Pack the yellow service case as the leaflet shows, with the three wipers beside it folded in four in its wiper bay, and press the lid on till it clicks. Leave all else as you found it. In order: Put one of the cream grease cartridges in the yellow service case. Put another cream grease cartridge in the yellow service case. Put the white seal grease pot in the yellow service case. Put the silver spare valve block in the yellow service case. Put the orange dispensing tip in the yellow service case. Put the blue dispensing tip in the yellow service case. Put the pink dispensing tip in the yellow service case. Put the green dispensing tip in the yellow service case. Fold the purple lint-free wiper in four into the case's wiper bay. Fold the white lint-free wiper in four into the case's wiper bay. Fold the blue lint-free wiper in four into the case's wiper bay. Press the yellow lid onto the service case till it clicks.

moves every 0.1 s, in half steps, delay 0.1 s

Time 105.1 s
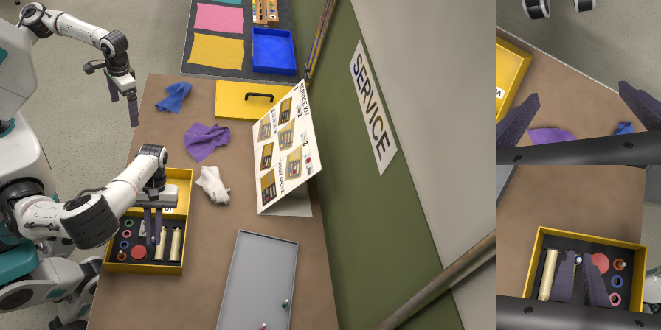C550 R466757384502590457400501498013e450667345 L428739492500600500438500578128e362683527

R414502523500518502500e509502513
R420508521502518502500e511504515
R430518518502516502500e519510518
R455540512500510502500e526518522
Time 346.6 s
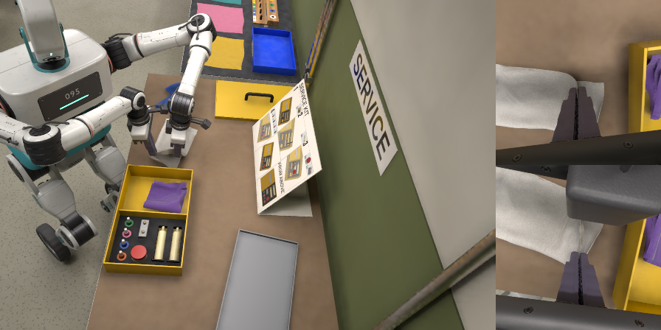C550 R452774479517598507503506400002e400697411 L473776481492599513502513401002e487687541

R500522498508500501500 L503516494528504500500
R500520500508500501500 L502514496526502500500
R500518498506498501500 L502512496524502500500
R500514498504498500500 L502508498520502500500
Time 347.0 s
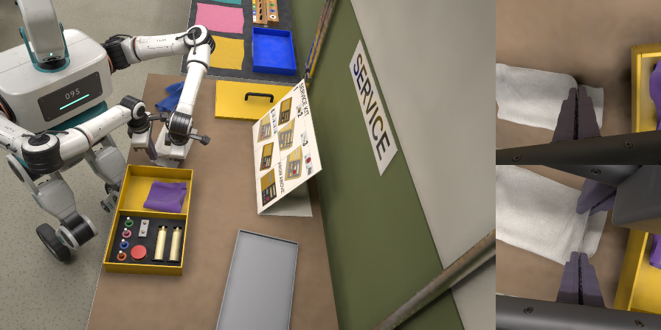C550 R453778479517598513504512401002e399701408 L473779480492594533500533406002e485689525

R500508498 L502504500512502499500
R498504500502500502500 L502502500506500499500
hold
L500500498500500500500
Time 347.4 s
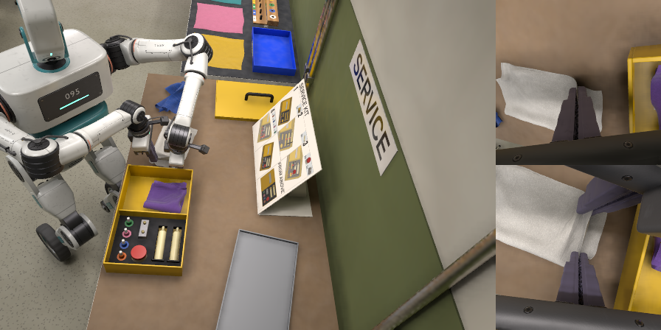C550 R453780478517597515505514401002e399702407 L473780479493591541499541409002e485690521

hold
L502498500500500500511
hold
hold
L500500500
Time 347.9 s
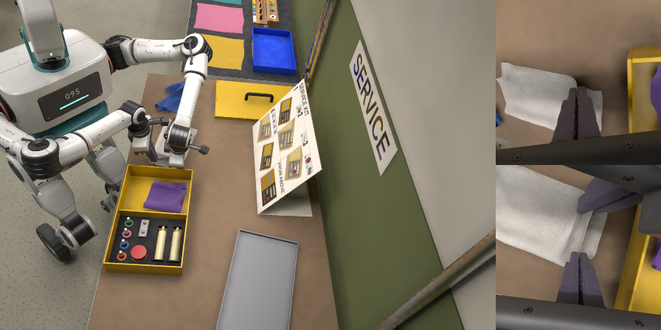C550 R453780478517598515505514401002e399702407 L473780479493591541499541409013e485690521

hold
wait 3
L501494494498500500500
L501488488496500500500
L502476478494500499500
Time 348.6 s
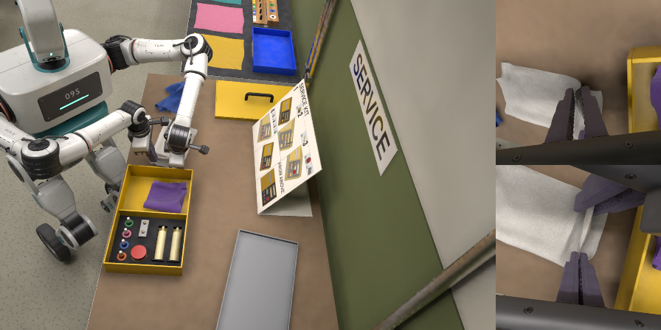C550 R453780478516598515505514401002e399702407 L473779479493591540500540408013e484689521

L502466474490500501500
L502456476484498501500
L503454486480498500500
L504460502480498498500
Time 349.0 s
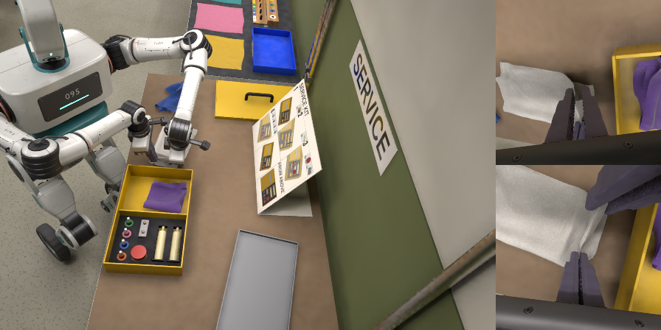C550 R453780478516598515505514401002e399702407 L474771474492595531500531405013e484685526

L505468516482498498500
L505478533484500499500
L506486543484500499500e499492582
L506490549484498497500
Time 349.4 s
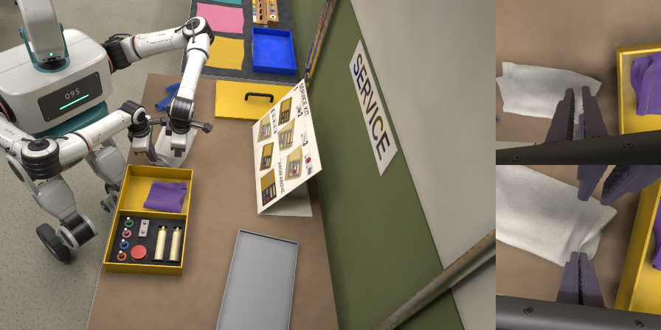C550 R453780478516598515505514401002e399702407 L475765477493598519501520402013e485683537

L504490549486498497500
L506490549486500499500
L506490549486500499500
L504494549488500497500
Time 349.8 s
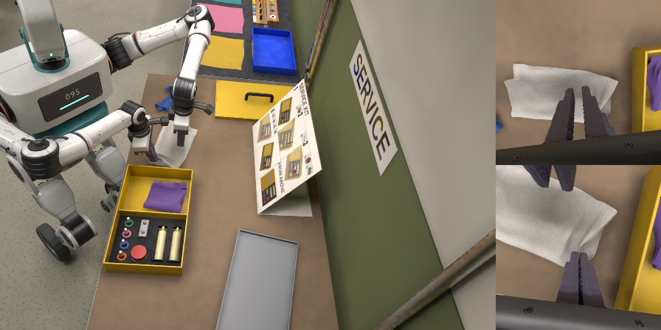C550 R453780478516598515505514401002e399703407 L476763488495600507502507400013e484684557

L502500548492500497500
L500510548496500498500
L498518548
L496522548500500498500e490544547
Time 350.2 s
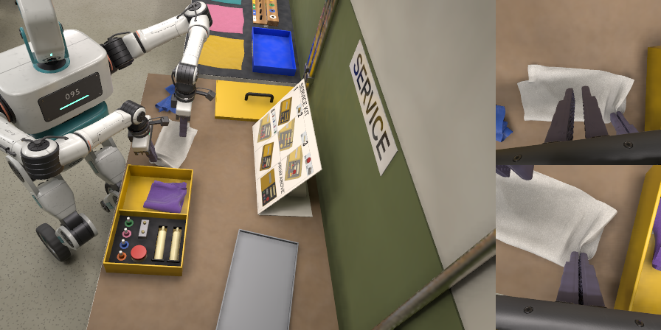C550 R453780478516598515505514401002e399703407 L476764499497600500502500400013e481693576

L496522550e488548547
L498522550502500498500
L498520544502500496500
L497514532
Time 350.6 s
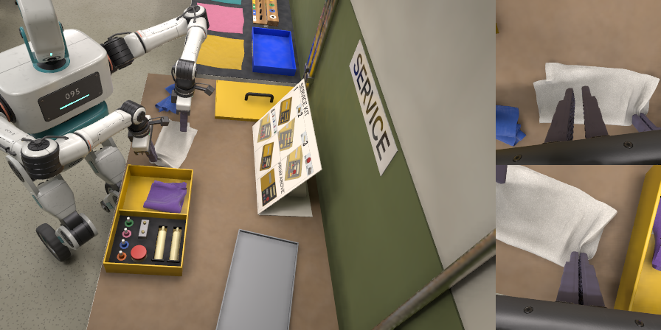C550 R453780478516598515505514401002e399702407 L476768509498600500502500400013e478701584

L498508522
L499504510
hold
hold
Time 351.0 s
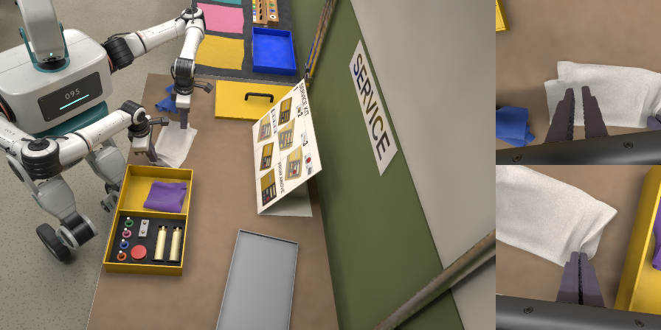C550 R453780478516598515505514401002e399702407 L475770514500600500502500400013e476705589

L500504500
L500510500
L500518500
L500522500
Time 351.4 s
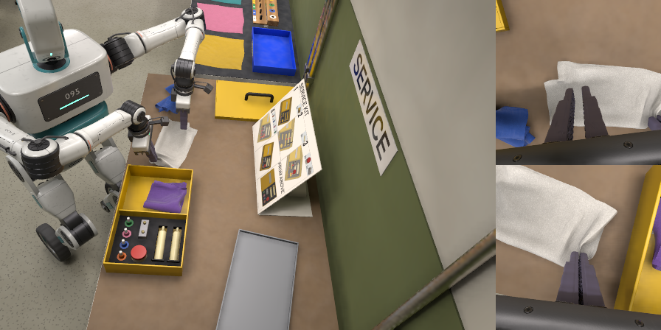C550 R453780478516598515505514401002e399702407 L475771514499600501502501400013e476706589

L498526500
L498528500
L500526500
L500524500
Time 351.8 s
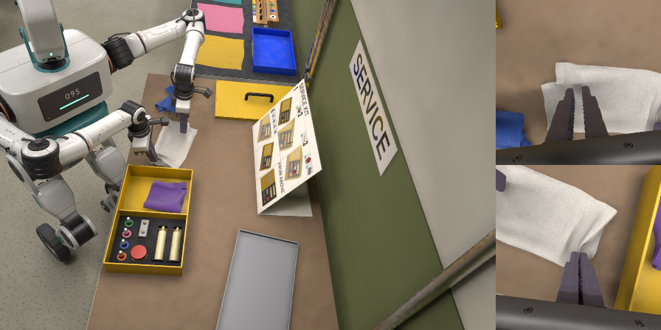C550 R453780478516598515505514401002e399702407 L475776514499600501502501400013e476707589

L500518500
L500512500
L500506500
hold
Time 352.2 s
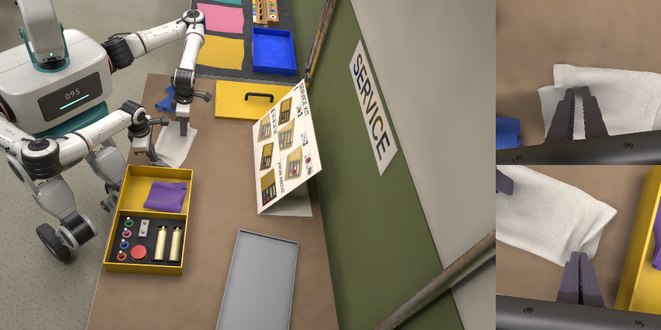C550 R453780478516598515505514401002e399702407 L475781514499600501502501400013e477708588

L500500500
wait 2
L500504500
L500508500
hold
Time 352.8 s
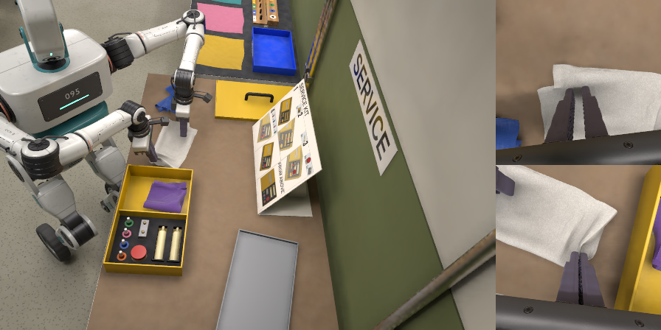C550 R453780478516598515505514401002e399702407 L475782514500600500502501400013e477708588

L500502500
L496502502
L492502505
L487500509
